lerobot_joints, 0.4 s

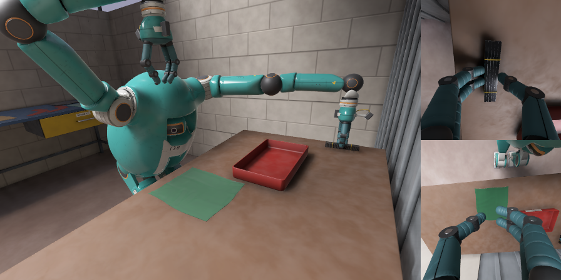R joints 24 138 53 109 -32 103 149, 307 -209 326, 0 0 -100, 0 100 0, 17, tips 0 -17 145, 12 17 146, -12 17 146. L joints 117 46 -95 15 -63 88 -90, 706 342 23, 1 -12 -99, 10 -99 12, 22, tips 0 20 145, 12 -19 146, -12 -19 146. Torso joints 343. Base. Camera 785 -615 358, -58 74 -34, 80 60 -5
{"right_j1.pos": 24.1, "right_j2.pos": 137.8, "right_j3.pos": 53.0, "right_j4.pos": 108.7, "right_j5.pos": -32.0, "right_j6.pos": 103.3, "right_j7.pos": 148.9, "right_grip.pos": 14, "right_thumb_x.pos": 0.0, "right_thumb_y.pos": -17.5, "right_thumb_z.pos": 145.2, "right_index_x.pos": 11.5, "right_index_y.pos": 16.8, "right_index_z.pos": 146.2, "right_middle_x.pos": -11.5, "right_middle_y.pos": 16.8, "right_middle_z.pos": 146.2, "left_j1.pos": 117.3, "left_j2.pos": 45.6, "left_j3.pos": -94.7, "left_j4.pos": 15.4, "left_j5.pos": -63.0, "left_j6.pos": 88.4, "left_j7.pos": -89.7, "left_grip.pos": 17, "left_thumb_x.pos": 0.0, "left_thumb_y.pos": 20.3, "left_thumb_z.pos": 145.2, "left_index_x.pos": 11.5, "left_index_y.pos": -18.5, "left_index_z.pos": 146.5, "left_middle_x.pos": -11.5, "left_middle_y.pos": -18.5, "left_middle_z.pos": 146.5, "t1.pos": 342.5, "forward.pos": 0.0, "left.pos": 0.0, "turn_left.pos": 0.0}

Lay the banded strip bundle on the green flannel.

{"right_j1.pos": 24.2, "right_j2.pos": 137.7, "right_j3.pos": 53.1, "right_j4.pos": 108.8, "right_j5.pos": -32.0, "right_j6.pos": 103.3, "right_j7.pos": 149.0, "right_grip.pos": 14, "right_thumb_x.pos": 0.0, "right_thumb_y.pos": -17.8, "right_thumb_z.pos": 145.3, "right_index_x.pos": 11.5, "right_index_y.pos": 17.1, "right_index_z.pos": 146.3, "right_middle_x.pos": -11.5, "right_middle_y.pos": 17.1, "right_middle_z.pos": 146.3, "left_j1.pos": 122.3, "left_j2.pos": 53.3, "left_j3.pos": -95.1, "left_j4.pos": 32.0, "left_j5.pos": -63.9, "left_j6.pos": 88.4, "left_j7.pos": -80.2, "left_grip.pos": 5, "left_thumb_x.pos": 0.0, "left_thumb_y.pos": -1.9, "left_thumb_z.pos": 135.5, "left_index_x.pos": 11.5, "left_index_y.pos": -2.5, "left_index_z.pos": 140.5, "left_middle_x.pos": -11.5, "left_middle_y.pos": -2.5, "left_middle_z.pos": 140.5, "t1.pos": 342.6, "forward.pos": 0.0, "left.pos": 0.0, "turn_left.pos": 0.0}
